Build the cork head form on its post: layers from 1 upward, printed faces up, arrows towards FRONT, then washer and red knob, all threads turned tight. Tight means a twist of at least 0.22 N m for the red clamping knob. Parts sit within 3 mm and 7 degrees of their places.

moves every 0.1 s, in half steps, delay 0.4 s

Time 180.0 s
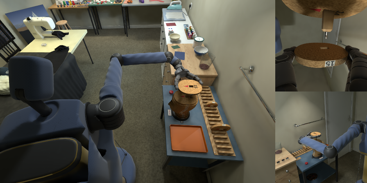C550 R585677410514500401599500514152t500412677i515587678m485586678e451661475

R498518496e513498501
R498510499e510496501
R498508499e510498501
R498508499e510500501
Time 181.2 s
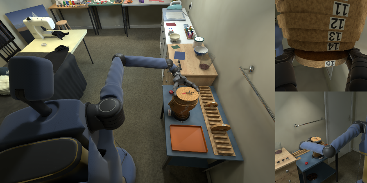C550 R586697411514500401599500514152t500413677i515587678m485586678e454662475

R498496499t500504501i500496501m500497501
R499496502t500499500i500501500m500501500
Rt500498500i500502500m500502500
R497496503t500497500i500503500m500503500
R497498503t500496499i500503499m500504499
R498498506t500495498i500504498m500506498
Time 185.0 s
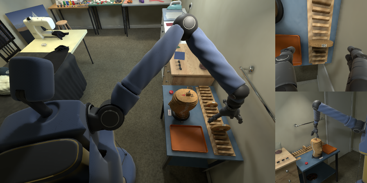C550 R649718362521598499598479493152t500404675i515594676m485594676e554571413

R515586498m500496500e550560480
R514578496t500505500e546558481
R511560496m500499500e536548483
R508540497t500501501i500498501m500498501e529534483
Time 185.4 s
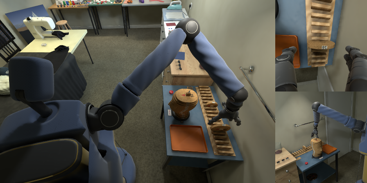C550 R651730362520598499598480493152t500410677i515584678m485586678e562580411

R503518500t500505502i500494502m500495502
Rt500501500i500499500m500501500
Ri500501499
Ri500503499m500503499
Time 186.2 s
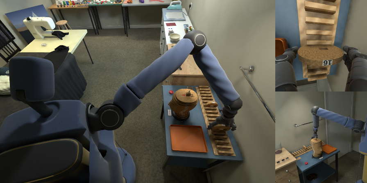C550 R655747362521598499598479493143t500416677i515582678m485583678e568589408

Rt500500501i500500501m500498501
Rt500507503i500495502m500494502
Rt500515504i500491502m500489503
Rt500517503i500489502m500488502
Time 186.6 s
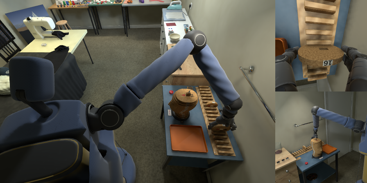C550 R655747362521598499598479493130t500422676i515574678m485575678e568589408

Rt500519502i500487501m500485502
Rm500484502
R497492497i500492500m500482502
R494472498i500495500m500480502
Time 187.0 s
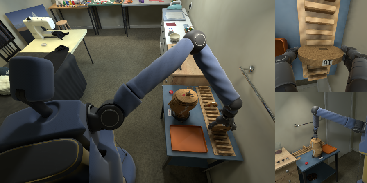C550 R655747362521598499598479493128t500422678i515572679m485575678e568589408

R487448499
R470418501
R455394503e449440522
R446374504e438428522
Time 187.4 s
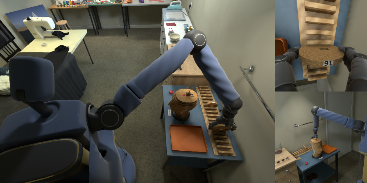C550 R655747362520598499598479493124t500425678i515566679m485576678e567588408

R441366504497500500500e427426526
R440368511489500501500e408438550
R439376521476500503500e391454569
R445396532465500504500e381480587
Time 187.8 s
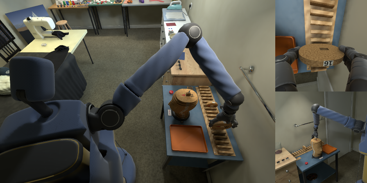C550 R648729362521598499597479493124t500425678i515566679m485576678e556574414

R452420540455500503500e382518604
R457434542449500503500e386554618
R459440544446500504500e391578618
R459442544445500505500e395594610
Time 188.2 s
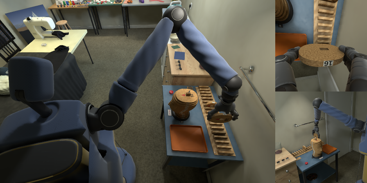C550 R636703365521597488597478496124t500425678i515566679m485576678e532563427

R453444547444500504500e393608603
R450448551442500505500e397622596
R444454555442500505500e399636587
R439464558442500505500e402648576
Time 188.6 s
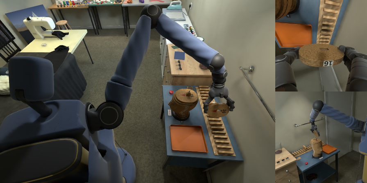C550 R627689373520587456598479504124t500425678i515566679m485576678e507575450

R435472562442500505500e405656563
R428480567442502505500e404660552
R422486567442504505500e410670538
R418494572442504505500e411674526
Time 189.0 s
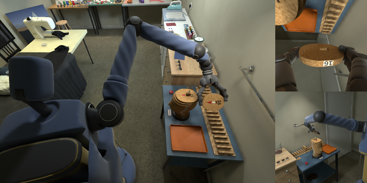C550 R616679383519564425598485511124t500425678i515566679m485576678e483600468

R417502571444504507500e417674512
R429506560454504504500e435648501
R446504543466504502500e456608493
R470502522480504501500e483562493
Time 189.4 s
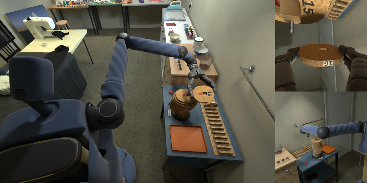C550 R600674397517530406599493515124t500425678i515566679m485576678e462633476

hold
hold
hold
R497528500497502500500i500496500m500479502
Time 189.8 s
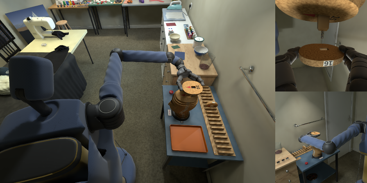C550 R587675409515502401599500515124t500425678i515566679m485576678e450655475

R496556502
R499562502497502500500
R500548500
R498532496
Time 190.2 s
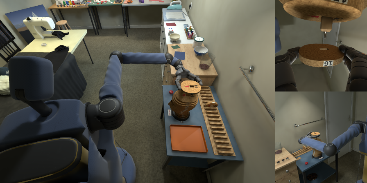C550 R587675409514500401599500514124t500425678i515566679m485576678e450656475

R498518496
R498510496
R498508499
R498508499
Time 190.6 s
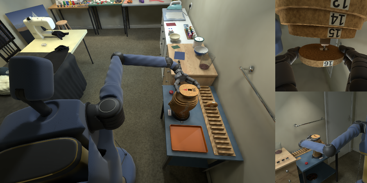C550 R586688410513498401599501513124t500425678i515566679m485576678e453659475

R498510499
R498508496
R498506496
R497502497
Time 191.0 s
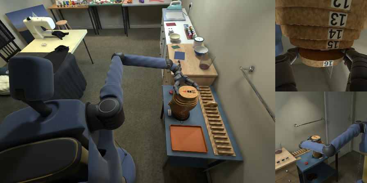C550 R586691409513498401599501513124t500425678i515566679m485576678e454659475

hold
hold
hold
R498498499t500508501i500498500m500489502
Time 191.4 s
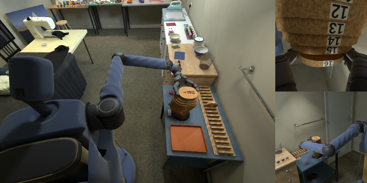C550 R586693409513498401599501513124t500425678i515566679m485576678e454659475

R499498502t500499500i500500501m500500501
Rt500499500i500502500m500502500
R497498503t500498500i500503500m500503500
R498498506t500497500i500505500m500503500
R498498506t500493500i500514499m500507500
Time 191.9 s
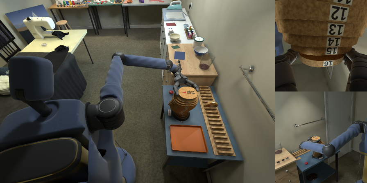C550 R586693410513498401599500513125t500424677i515566679m485576678e454658475

R498496506t500493500i500518499
R498494509t500496499i500518498m500501500
R497480516502500501500i500513498
R497464524506500500500i500502499
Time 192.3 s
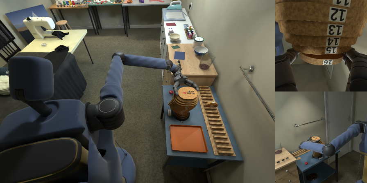C550 R586693411513498401599500513132t500421677i515569679m485581678e454658475

R503446540513500498500i500496500
R516438551520500499500i500494501
R543448554528498498500
R571466549538498496500
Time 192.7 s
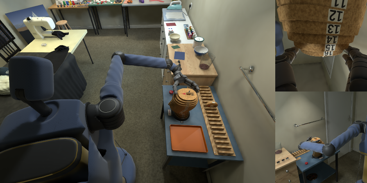C550 R586691414513499401599501513148t500416677i515589677m485583678e454655476

R592480546546498496500e616358482
R602488544549496495500e623358466
R607494536555496495500e626368456
R609502527559498493500
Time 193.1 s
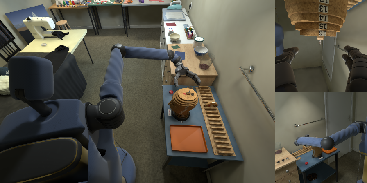C550 R592681425514515402599497513146t500415676i515584678m485583678e463630476

R606516503562498493500
R599534478563498494500
R586552448565498496500
R575570427563500494500e602426427
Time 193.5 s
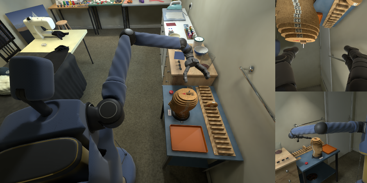C550 R614680435516548414599489512145t500415676i515583678m485583678e488602468

R565584426563500494500e605438422
R560594435565500496500e618452414
R555594452561498495500e621470414
R547590464555498495500e614484416
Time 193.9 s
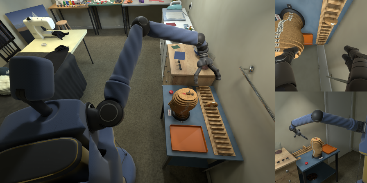C550 R634690430518580442598482506145t500415676i515583678m485583678e508583454

R534568479544500496500e596498430
R523546486531500498500e574506446
R509522492517500499500e545510470
R500508494507500498500e525510487
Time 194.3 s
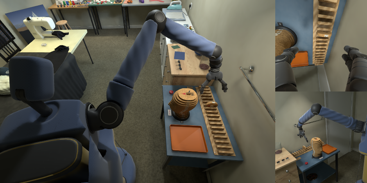C550 R647709421520596480598480497145t500415676i515583678m485583678e530574437

hold
hold
R507526495t500503500i500497500m500496500
R514558493t500512500i500488500m500487500
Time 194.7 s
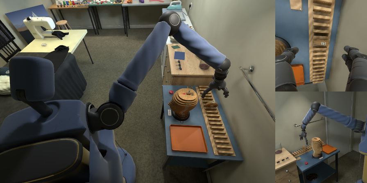C550 R652718419520598498598480493145t500415676i515583678m485583678e539573430

R518586495i500488500m500487500e552568498
R520594496t500510500i500489500m500488500e556572493
R520596496t500505500i500490500m500494500e555576492
R518590495t500505500i500495500m500494500e552576492
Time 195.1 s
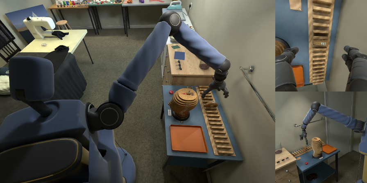C550 R652722419521598498598479493142t500417676i515582678m485581678e542578430

R512570495t500505500i500495500e542562492
R508546497t500497500i500499500e531546492
R503520497t500503501i500493500m500493501
Rt500503500i500498500m500499500
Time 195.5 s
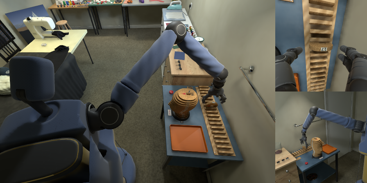C550 R657742419520598498598480493116t500429677i515567678m485567678e552591429

R498496499t500505500i500497500m500497500
Rt500511500i500493500m500494500
Rt500501500i500502500m500502500
Rm500503500
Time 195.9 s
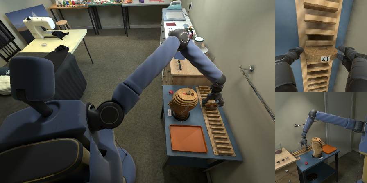C550 R659752418521598498598479493109t500431677i515563678m485562678e555596429

Ri500499500m500493500
Ri500500499m500488500
Ri500501500
Rt500506500i500498500m500499500
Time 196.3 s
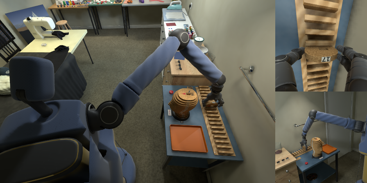C550 R659752418521598499598479493100t500438677i515560678m485560678e555596429

Rt500513500i500491501m500498500
Rt500508500i500491500m500496500
Rt500501500i500498500m500498500
Rt500506500i500493500m500494500
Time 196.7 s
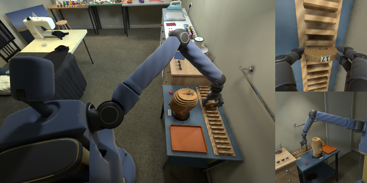C550 R659752418521598499598479493098t500436677i515562678m485551678e555596429

Rt500513499i500488500m500491499
Rt500516499i500486500m500489499
R498494499t500518499i500482500m500489499
Rt500518499i500479499m500493499
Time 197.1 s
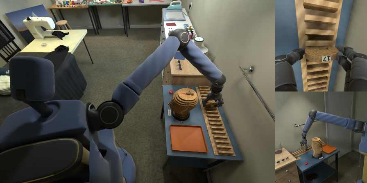C550 R659752418521598499598479493093t500440677i515560678m485549678e555596429

R496482499t500518499i500477499m500497500
R491462498i500476499
R479432500e479464503
R462404501e459442507
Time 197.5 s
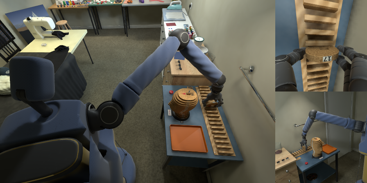C550 R659751418521598499598479493084t500443677i515561678m485538677e555596429

R449382503e444426509
R444370504e434422509
R442366505494498500500e422426516
R442366508483500498500e403442532
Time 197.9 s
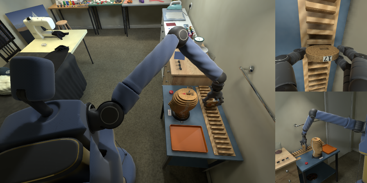C550 R656742419521598499598479493083t500443677i515561678m485537677e548586430

R446372513467500495500e385474561
R450378520450498493500e369522592
R455390524436496491500e367566609
R456400526430494492500e372598609
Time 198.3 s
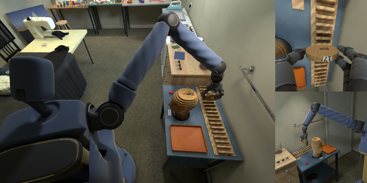C550 R645716419522597497597478494083t500443677i515561678m485537677e529569434

R454410519429494493500e386616600
R447420509432496496500e399620585
R439436500433498500500e411626571
R429452490436500503500e419638562
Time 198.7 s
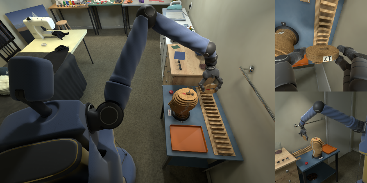C550 R635692423528589463596472505083t500443677i515561678m485537677e499576454

R422466482438504507500e427654556
R416480474441508507500e435660544
R411494468442510508500e436662534
R405504459445514508500
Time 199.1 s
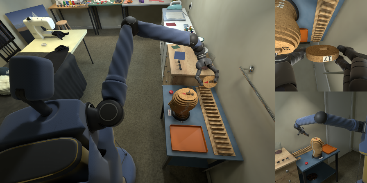C550 R623676423532562429595476521083t500444677i515561678m485537677e477600469

R399512454447516509500
R406516455452518506500
R428514464463514505500
R453510475476510503500
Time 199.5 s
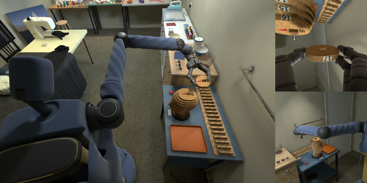C550 R606672418526531408596490524083t500444677i515561678m485537677e460630476

R478504486489506501500
hold
hold
hold
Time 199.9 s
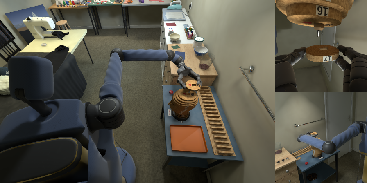C550 R589674410517504401599500517083t500444677i515561678m485537677e450657475

R497526497
R494552498504498498500
R497560497e509488502
R497546497e510490501
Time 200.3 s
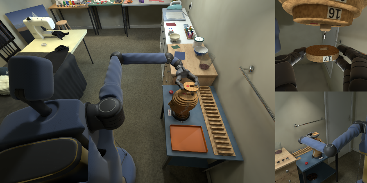C550 R587675409515500401599500515083t500444677i515561678m485537677e450658475

R497530497501500496500
R498516499501500490500
R500510497499500489500
R498508496501500490500
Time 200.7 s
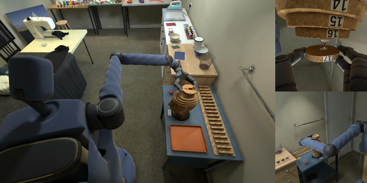C550 R587685409515502401599499515083t500444677i515561678m485537677e451657475

R498502496501500493500
hold
Rm500501500
hold
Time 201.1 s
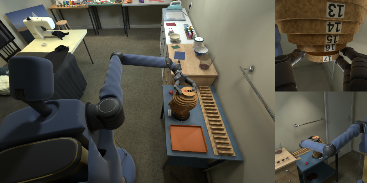C550 R587689409516500401599493516083t500444677i515561678m485537677e451658475

Ri500485500
Rt500509502i500487501m500507502
Rt500493505i500496503m500519504
Rt500474503i500516503m500538504
Rt500468499i500522501m500539501
Ri500521499m500530498
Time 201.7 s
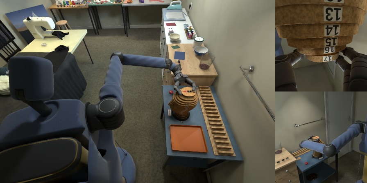C550 R586690409516500401598491515084t500444677i515562678m485538677e451658475

Ri500513498m500516497
Rt500494498i500510498m500511497
Rt500495498i500507498
R497496503t500502499i500498499m500499499
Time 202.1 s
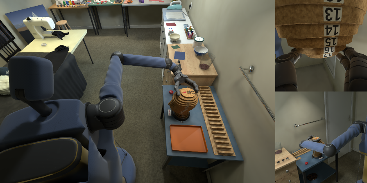C550 R587690409516500401598491515137t500417680i515578681m485576682e451658475

R496488523503500497500t500511499i500489499m500490499
R490480547507500492500t500512500i500489500m500489500
R484474573512502486500t500511499i500490499m500490499
R478476592518504479500t500508500i500489500m500489500
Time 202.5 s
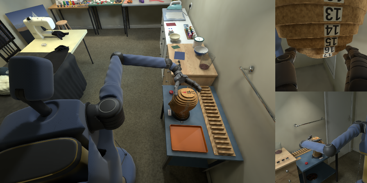C550 R587690409516500401598491515152t500408677i515590679m485590679e451658475

R474484602526506467500t500507500i500489500m500489500
R470492607533510457500t500506500i500488500m500489500e538350493
R466498606537514452500t500506500i500489500m500489500e550348483
R464498604538518451500t500507500i500489500m500489500e561352476
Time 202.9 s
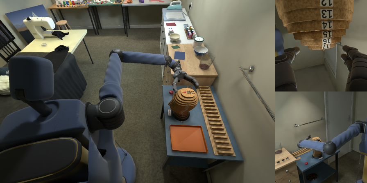C550 R584686421515505401598483514132t500422677i515576678m485576678e451643476

R466502606539522449500t500507500i500488500m500489500
R470504607542526446500t500508500i500488500m500489500
R480512602544532443500t500509500i500488499m500489500
R497520588547538440500t500509500i500488493m500488495
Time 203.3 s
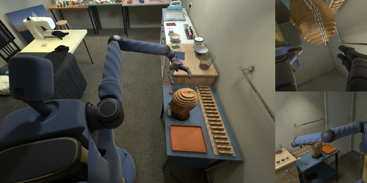C550 R578686443513524404588452500110t500430677i515562678m485563678e457612473

R520528565547544440500t500509500i500488488m500488490
R542536537544546443500t500509500i500488484m500488484
R558542513542548446500t500509499i500496493m500491486
R569548500541550448500t500511492i500497493m500497493
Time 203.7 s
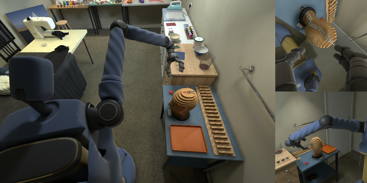C550 R573688466509547412560427467087t500440677i515548678m485550678e472588465

R576550495539556449500t500512487i500498497m500498497
R582552492541562453500t500512484m500499499
R586556490542566455500t500509494i500498498m500497498
R587556489543568458500t500499501i500500499m500499499e633492428
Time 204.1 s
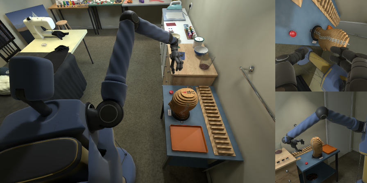C550 R582697474505569428512428432062t500450676i515536664m485535662e493576456

R586558490541572462500t500500499e619502431
R583558493542574468500t500501499i500499500m500499500e614512430
R582562495542576473500t500506498i500495499m500495499e617522427
R578572499541580480500t500501496i500500501m500501500e616538429
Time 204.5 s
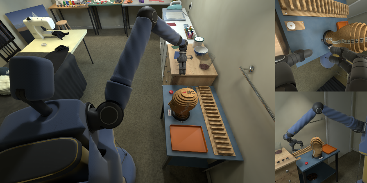C550 R599709474503586449457455422046t500464662i515533660m485533660e520571441

R568580507540580485500i500501500e609552436
R555588513535576488500e593564451
R538580517528564493500i500502500e570566471
R524560515522548496500e553556482
